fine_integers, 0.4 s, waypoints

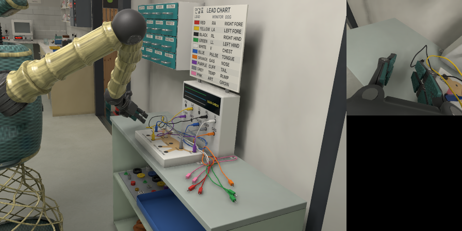R 666 -40 841, 71 33 -62, 42 -91 0, 50. Base. Camera 55 -1498 1328, 47 84 -29, 88 -48 4
66622,-4042,84111,-26016,-5772,-12652,4968,0,0,0

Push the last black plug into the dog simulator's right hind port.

66755,-4032,84122,-26165,-5493,-12843,4970,4,1,0
